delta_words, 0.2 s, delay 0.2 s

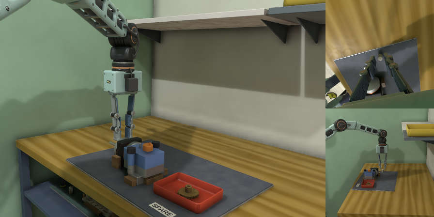R -109 234 816, 1 100 0, 74 0 67, 27. Base. Camera 288, 1 19 98, 100 -3 0

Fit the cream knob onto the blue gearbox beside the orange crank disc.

R down 19
